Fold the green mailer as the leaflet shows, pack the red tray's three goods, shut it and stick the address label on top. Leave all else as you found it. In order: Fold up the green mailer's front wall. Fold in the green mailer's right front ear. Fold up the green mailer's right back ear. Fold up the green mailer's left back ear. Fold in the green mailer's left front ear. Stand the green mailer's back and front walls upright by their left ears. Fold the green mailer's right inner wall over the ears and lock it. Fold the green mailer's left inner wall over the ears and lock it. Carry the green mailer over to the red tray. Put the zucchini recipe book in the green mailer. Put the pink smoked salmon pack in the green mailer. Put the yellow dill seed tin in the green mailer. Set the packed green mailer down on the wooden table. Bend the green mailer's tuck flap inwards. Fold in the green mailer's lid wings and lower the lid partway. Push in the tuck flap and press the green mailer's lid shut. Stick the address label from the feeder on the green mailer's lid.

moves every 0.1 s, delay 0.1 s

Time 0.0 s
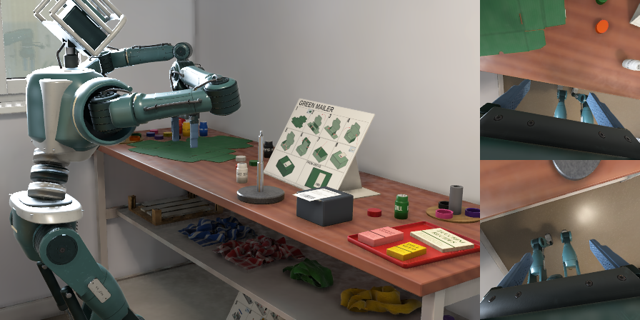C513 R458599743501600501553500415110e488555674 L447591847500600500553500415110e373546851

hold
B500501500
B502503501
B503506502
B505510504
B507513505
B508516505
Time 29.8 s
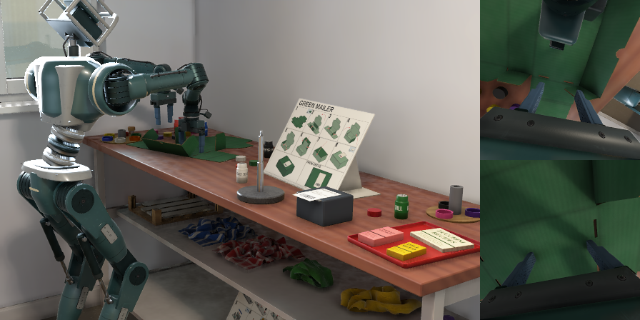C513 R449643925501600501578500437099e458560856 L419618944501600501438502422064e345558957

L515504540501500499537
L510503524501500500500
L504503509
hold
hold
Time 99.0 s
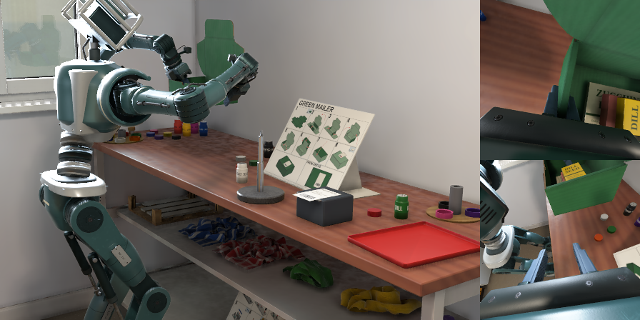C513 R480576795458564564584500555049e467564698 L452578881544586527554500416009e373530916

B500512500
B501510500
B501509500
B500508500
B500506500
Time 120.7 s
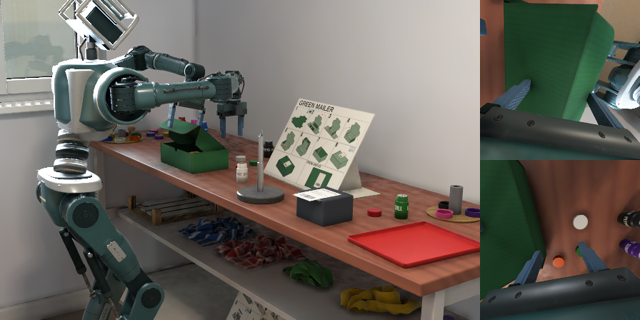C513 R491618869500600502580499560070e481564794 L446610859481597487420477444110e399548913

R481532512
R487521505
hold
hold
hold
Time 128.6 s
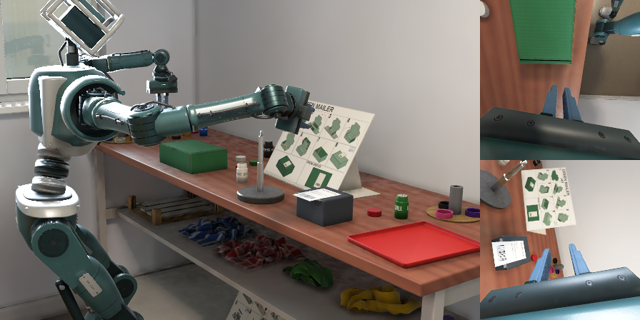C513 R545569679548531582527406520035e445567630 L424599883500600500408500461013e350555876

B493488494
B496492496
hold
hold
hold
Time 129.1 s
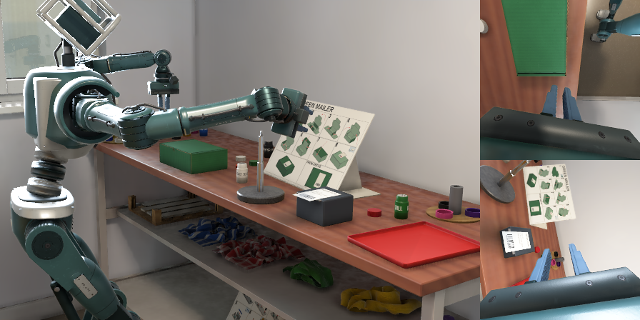C513 R543569669550531581528406519035e442567622 L426599875500600500407500463013e352555869

hold
hold
R501518500
R501537501
R501548502500501500500
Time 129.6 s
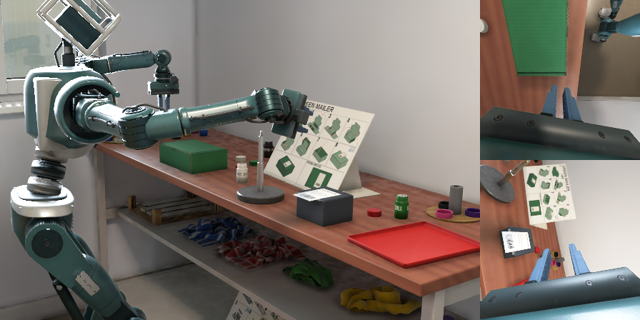C513 R543572670550532581528406520035e442567622 L426599875500600500407500463013e352555869

R501551502
R501552502500501500500
R502552501
R502548502
R502541502
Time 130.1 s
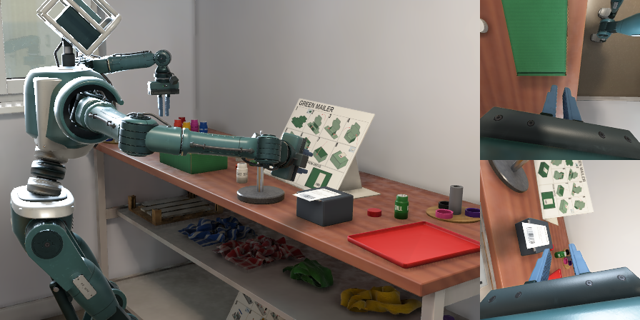C513 R544599671551531580528406519035e442572622 L426599875500600500407500463013e352555869

R500525500500501500500
hold
hold
hold
hold
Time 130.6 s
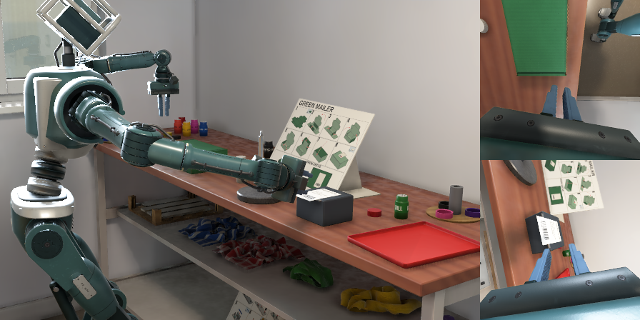C513 R544611671552531580528406519035e443577623 L426599875500600500407500463013e352555869

hold
hold
Re498507500
hold
R500501501e499511501
Re499513502
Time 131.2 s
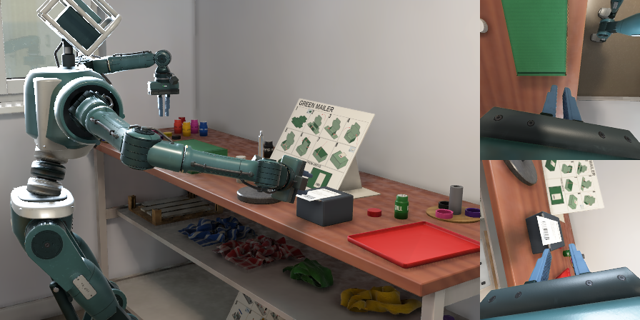C513 R544611671552531580528406519035e442579623 L426599875500600500407500463013e352555869

Re499513502
Re499512502
Re499512502
Re499514503
Re499515504
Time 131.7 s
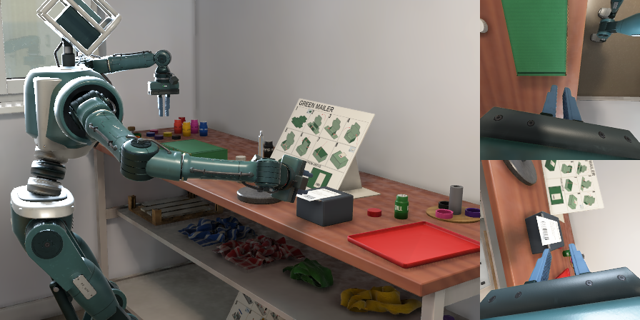C513 R545611671552531580528406519035e441586624 L426599875500600500407500463013e352555869

Re500517506
Re501518507
R501500500e501518508
Re502519510
R500499500e502520512
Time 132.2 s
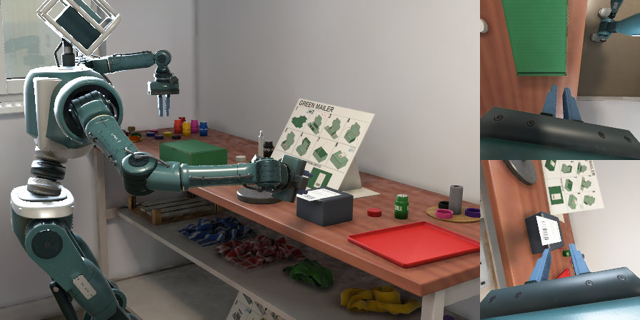C513 R545611671552531580528406519035e441595628 L426599875500600500407500463013e352555869

Re502519512
Re504518513
Re505519516
Re506518518
Re507516519
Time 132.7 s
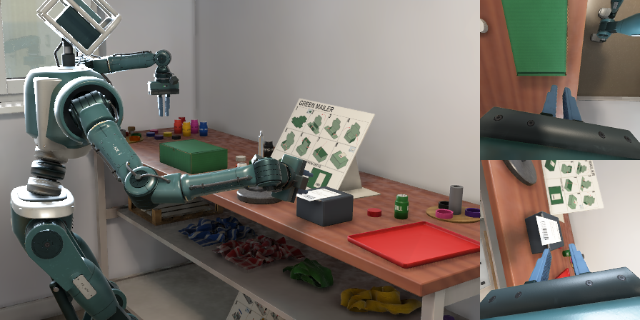C513 R544611671552531580529406519035e442606635 L426599875500600500407500463013e352555869

R500502502e506515518
R499511508501500498500e500517515
R498520514502500496495
R500524519502500496500
R504522522502500496500
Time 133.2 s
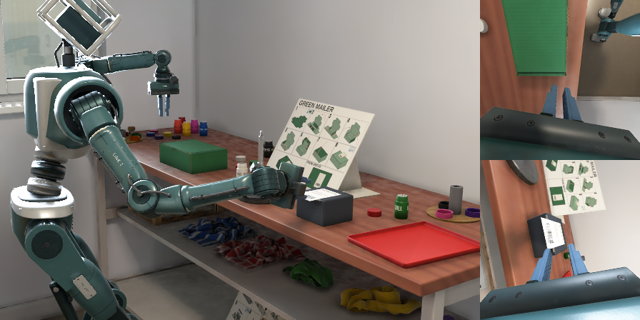C513 R544617675553528580525405517030e443615644 L426599875500600500407500463013e352555869

R509516524502500497500
R513509522501500498470
R509502513
R502499504
R500497499
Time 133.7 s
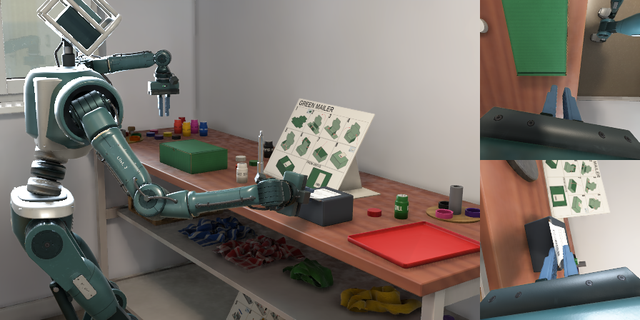C513 R548623685553524581521403515008e445619652 L426599875500600500407500463013e352555869

R500495499
R500494499
R500494499
hold
hold
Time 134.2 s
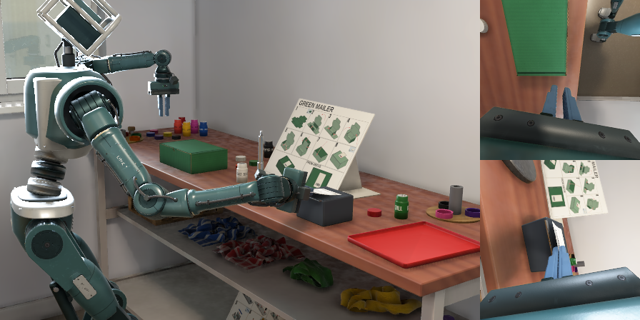C513 R548620685554524581521403515000e445619651 L426599875500600500407500463013e352555869

hold
hold
R500496500
R498478498499500503500
R496457495497500505500
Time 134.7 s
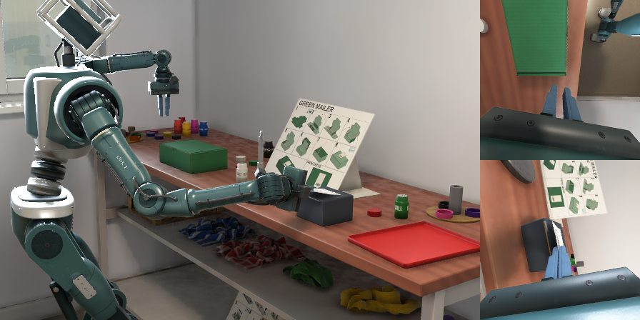C513 R548620685553524581521403515000e445619651 L426599875500600500407500463013e352555869

R492448493497500504500
R489450496498500504500
R485452507
R482456520499499501500
R481461530
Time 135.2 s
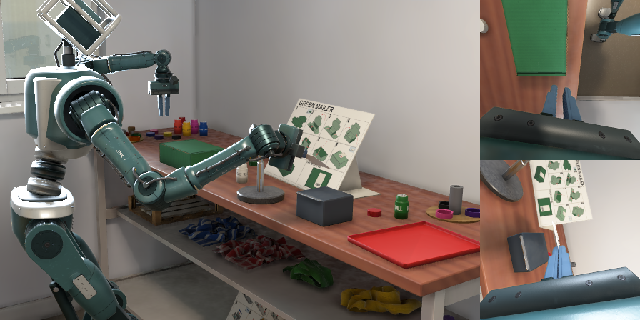C513 R543594684552531580528406519000e447610643 L426599875500600500407500463013e352555869

R480463535
R479465537
R479467537
R477475541
R475483544
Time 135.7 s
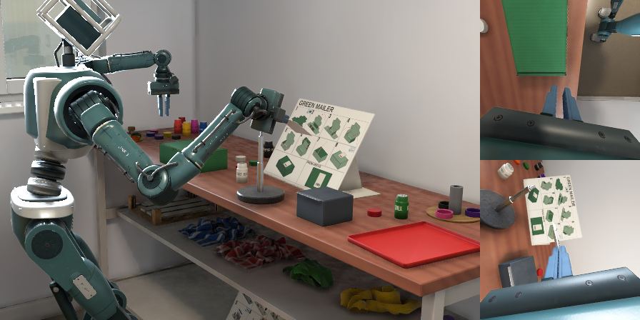C513 R531573703551532580528406520000e449606642 L426599875500600500407500463013e352555869

R473492547
R472498547
R472500548
R473500548
R473500548
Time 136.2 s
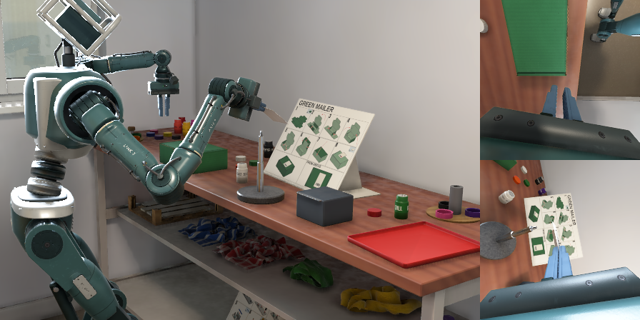C513 R515569731551532580528406519000e453607647 L426599875500600500407500463013e352555869

R472500548500499500500
R472500548e515504534
R473500548e514506539
R473503548e512505540
R474507548e508507540
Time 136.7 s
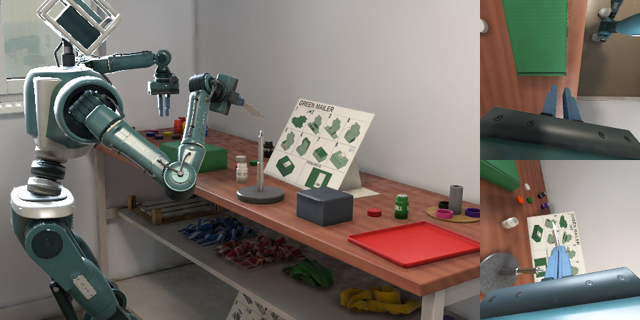C513 R499569758551532580528406520000e460609663 L426599875500600500407500463013e352555869

R475512547e503509539
R476516547501499500500e499511538
R477519546e495512537
R477520546e492512538
R477520545e490511537
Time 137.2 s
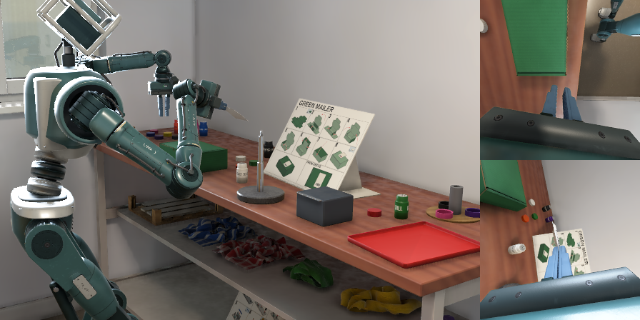C513 R485577784550531581528406519000e461614685 L426599875500600500407500463013e352555869

R478521545e488509536
R478520546e487508535
R477520546e485507535
R477520545e484506534
R478520545e483504533
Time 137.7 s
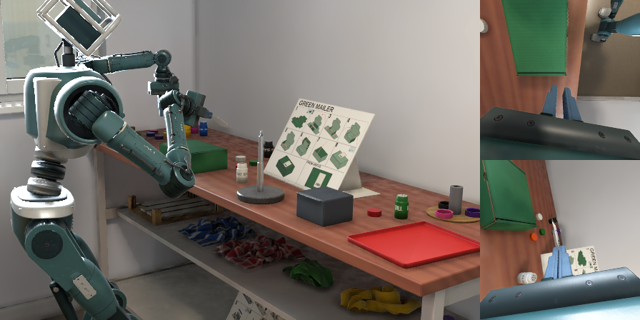C513 R473588809550531581528406519000e454619705 L426599875500600500407500463013e352555869

R478520545e481502532
R478520545
R478520545
R478520545
R478520545
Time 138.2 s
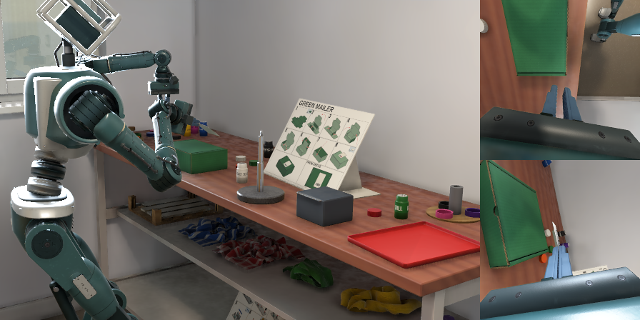C513 R460599834550531581528406519000e443619723 L426599875500600500407500463013e352555869

R479518542500499501500e489486527
R487511525e499487516
R497504507500500500500e502494504
Re501499499
hold
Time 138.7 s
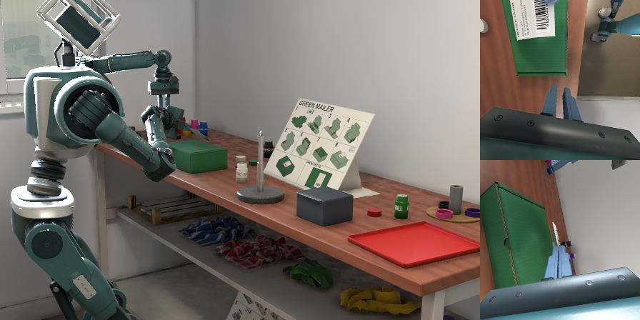C513 R453606848550531581528406519000e438615734 L426599875500600500407500463013e352555869

R501501500 L502502501
R502503500 L514507504500496500500
R502507499 L528512506500492500500
R502514499 L537516508500491500500
R502520500 L541518509500490500500
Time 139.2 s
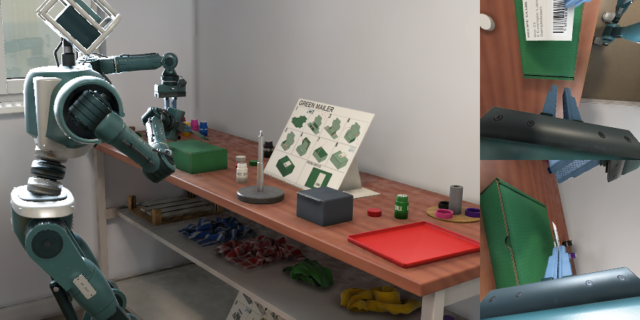C513 R453608848550532581528406520000e438615734 L434603877500600500410500456013e358553869

R501523500 L544519503500489500500
R500522500 L545518494500490499500e544498489
R500516499 L539514480
R500509499 L530509468
R500504500 L524507465501500500500
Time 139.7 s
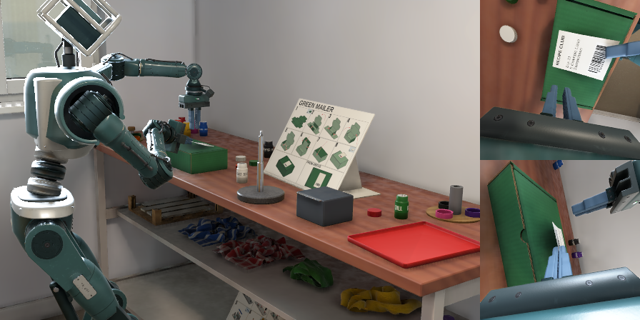C513 R454618848550532581528406520000e436619731 L456612874500600499418500443013e381553865

L520505470
L512503482
hold
hold
hold
